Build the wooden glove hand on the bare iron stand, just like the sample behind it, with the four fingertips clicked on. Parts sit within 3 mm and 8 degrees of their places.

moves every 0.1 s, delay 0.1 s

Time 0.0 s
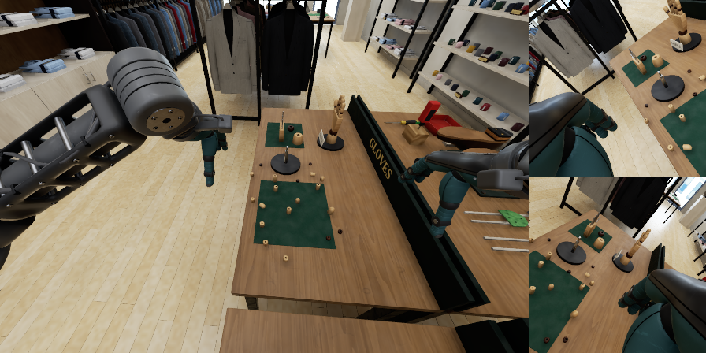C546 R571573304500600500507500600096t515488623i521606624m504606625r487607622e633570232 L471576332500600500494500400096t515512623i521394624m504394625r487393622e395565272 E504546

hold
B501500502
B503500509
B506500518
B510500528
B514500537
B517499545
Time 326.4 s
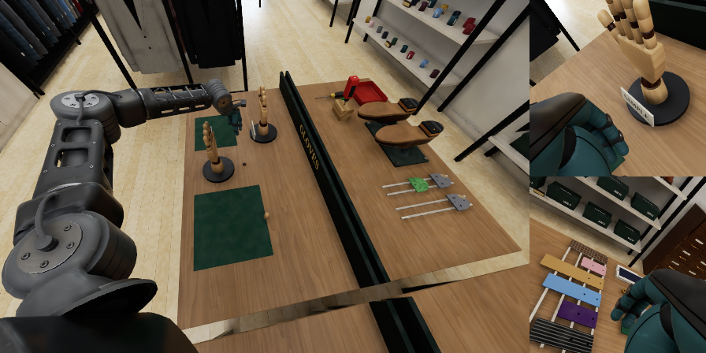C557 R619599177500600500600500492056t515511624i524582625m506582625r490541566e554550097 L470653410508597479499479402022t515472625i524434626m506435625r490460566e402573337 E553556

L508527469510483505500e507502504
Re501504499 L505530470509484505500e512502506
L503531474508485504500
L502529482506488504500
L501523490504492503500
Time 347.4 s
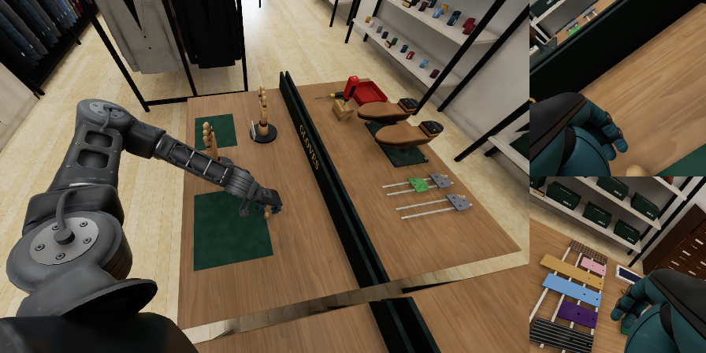C557 R619599177500600500600500492056t515511624i524582625m506582625r490541566e554551097 L502677327488599498402488482031t514476624i524430625m506430625r490460566e406579338 E553556

L499520499499500505500t501496500i500504500m500505500
L496519499
L497515499t500496500i500504500m500505500
Lt500497500i500504500m500505500
L500503500t500497500i500504500m500505500
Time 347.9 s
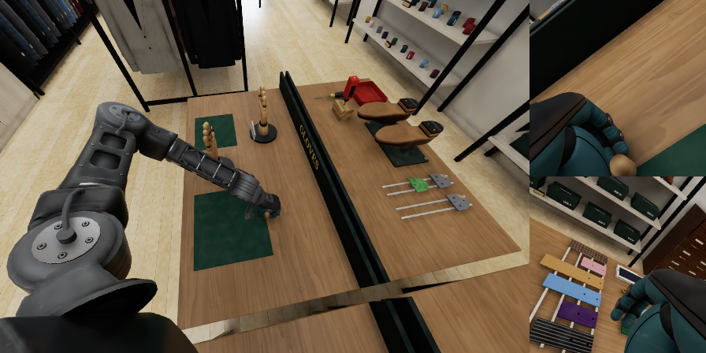C557 R619600177500600500600500492056t515511624i524582625m506582625r490541566e554551097 L501685326482598497403481482022t515472624i524435625m506436625r490460566e412583340 E553556

Lt500497500i500504500m500505500
Lt500501500i500505500m500501500
Li500505500m500499500
Lt500497500i499501500m500502499
Lt501489498i499502499m500506498r500499498
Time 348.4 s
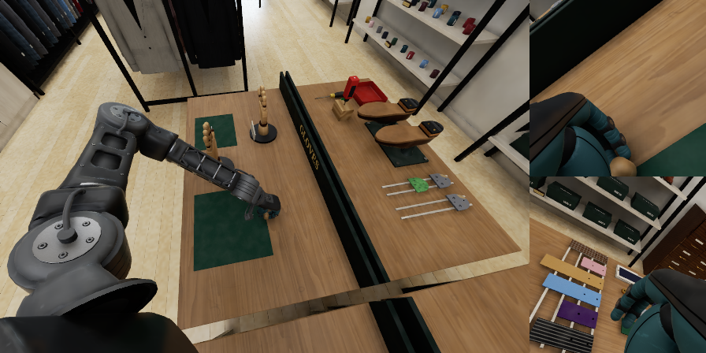C557 R620600177500600500600500492056t515511624i524582625m506582625r490541566e554551097 L501686326482598497403482482019t515473624i524440626m507438626r490460566e413583340 E553556

Lt501488497r500500497
Lt501491498r500500497
Lt501490497i499504498r500500497
L500498500t501489497i499506498m499507497r500500497
L500489502t501488497r500500497
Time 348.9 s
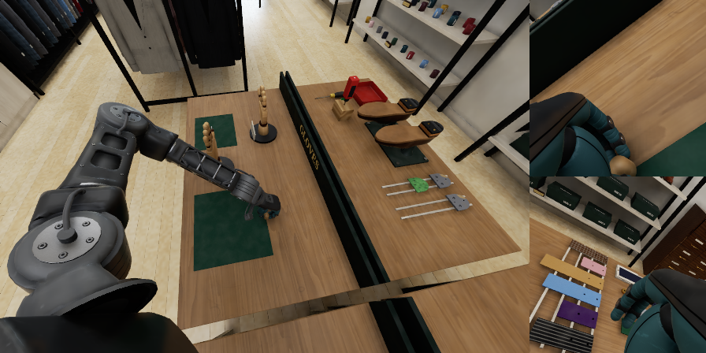C557 R620599177500600500600500492056t515511624i524582625m506582625r490541566e554551097 L501686326482598497403482482016t515470624i524439625m507440626r490460562e413583340 E553556

L500479506499498500500r500500497
L499470518498495501500r500499497
L497466529496492501500
L495465540495489501500
L492467546495487502500r500499498
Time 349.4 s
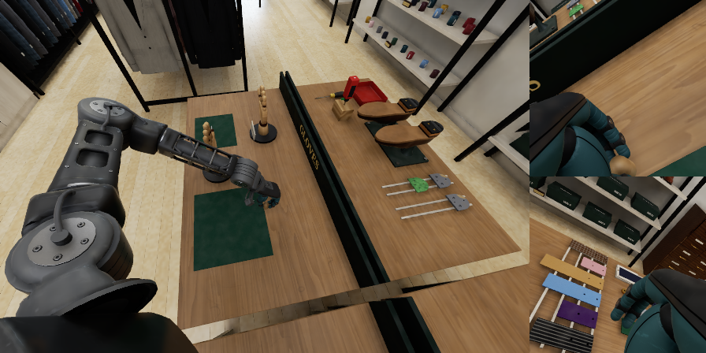C557 R620599177500600501600500492056t515511624i524582625m506582625r490541566e554551097 L500673335481598492405480475015t515470624i524439625m506440625r490459558e407579339 E553556

L490470550494486502500
L487472551494486502500
L484474551494485502500
L482476550493484503500
L480477550493484503500
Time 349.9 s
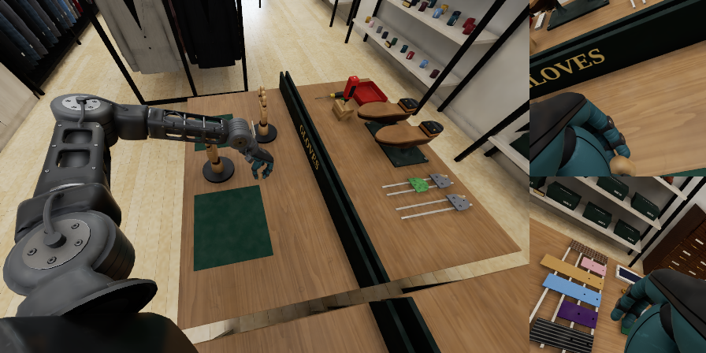C557 R619600177500600501600500492056t515511624i524582625m506582625r490541566e554551097 L494658359482596477415473454015t515470624i524439625m506440625r490458556e401574336 E553556

L477477550493483503500
L474478549493483503500
L472479548493483502500t500488496r500499500
L470480546494483502500
L467480545494483503500
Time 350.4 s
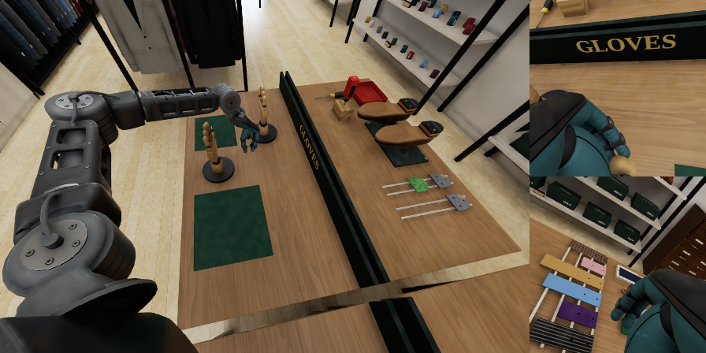C557 R620599177500600501600500492056t515511624i524582625m506582625r490541566e554551097 L482647384487591460434462436015t515470624i524439625m506440625r490457556e401573336 E553556

L465481543493484503500
Re500501500 L463482542494485502500e509495505
L460483540494485502500
L458482538495486502500t500487496i499506498m500507497
L456486534495487503500t500486496i499507498
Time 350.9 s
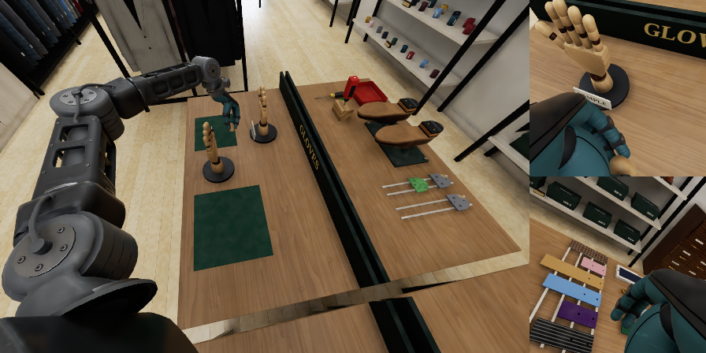C557 R619600177500600500600500492056t515511624i524582625m506582625r490541566e554551097 L463637405497585448455452425015t515470624i524439625m506440625r490457556e404571338 E553556

L456488530495489502500t501484495m500508496
L459492523496491502500
L466497515498493502500
L479503506499496501500
L489507498499498501500
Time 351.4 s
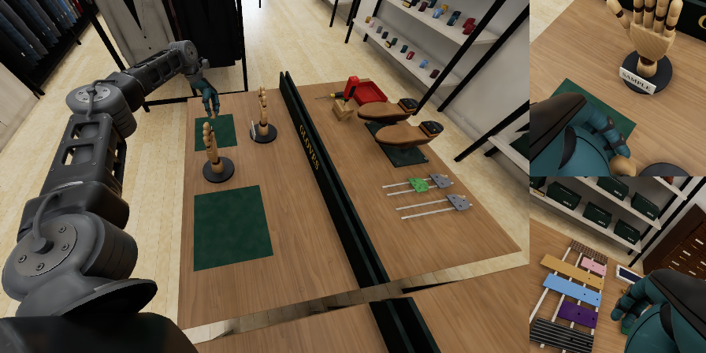C557 R619600177500600501600500492056t515511624i524582625m506582625r490541566e554551097 L444632417504581442470446422015t515469624i524440625m507440625r490457556e411571340 E553556

L497508495
L499507495
L501504497
hold
L500500500
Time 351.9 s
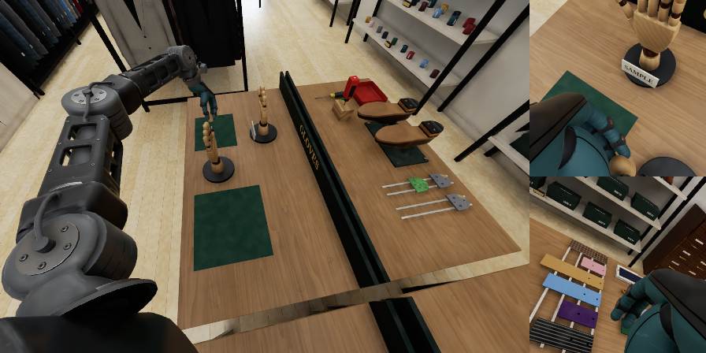C557 R619599177500600500600500492056t515511624i524582625m506582625r490541566e554551097 L443635415503581441471445422015t515469624i524440625m507440625r490457556e408572340 E553556

hold
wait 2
L501506497499500500500
L501512493
L501514491499501500500
L500510492
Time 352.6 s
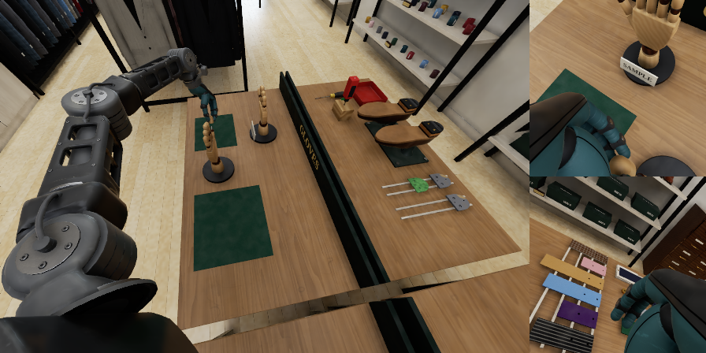C557 R620599177500600500600500492056t515511624i524582625m506582625r490541566e554551097 L443638414503581441471444422015t515469624i524440625m507440625r490457556e408572339 E553556

L501506495
Lt502485496i498508497m499507498
Li497512496m500502500
hold
hold
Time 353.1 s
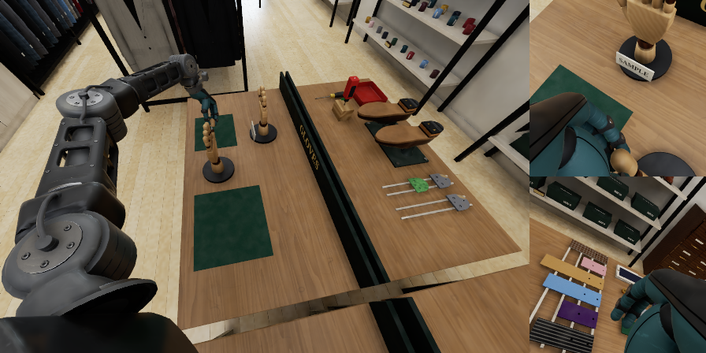C557 R619600177500600501600500492056t515511624i524582625m506582625r490541566e554551097 L443640412503580441470444423010t513466623i524438626m506445623r490457556e405573338 E553556

L500500500
L500499500500499500500t504489497i498512496m500501500
L498499500500498498500
L496499500501496496500m500500501
L496500500501497496500
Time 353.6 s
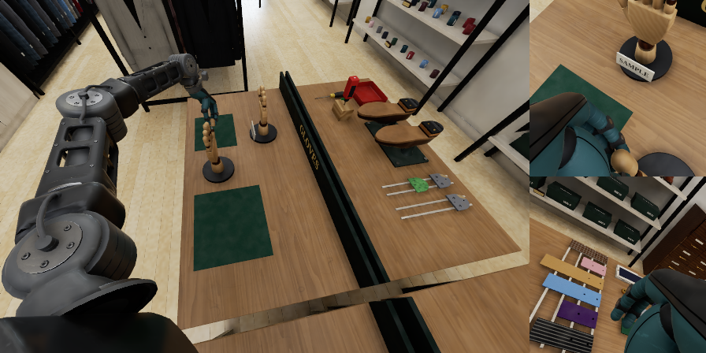C557 R620599177500600500600500492056t515511624i524582625m506582625r490541566e554551097 L443640412504580441470444422010t514467623i524438626m506445624r490457556e405573338 E553556

Lt503489497
L500500500
hold
hold
L500501499
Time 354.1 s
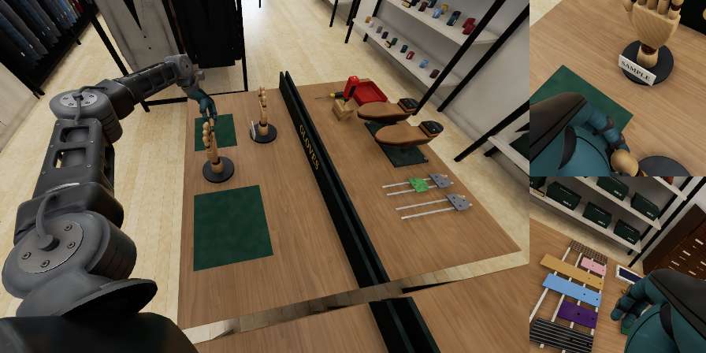C557 R620599177500600500600500492056t515511624i524582625m506582625r490541566e554551097 L442640412509581441471446421010t514467624i524438626m506445624r490457556e403572337 E553556

L500503498
hold
hold
hold
L501502499
L500504497
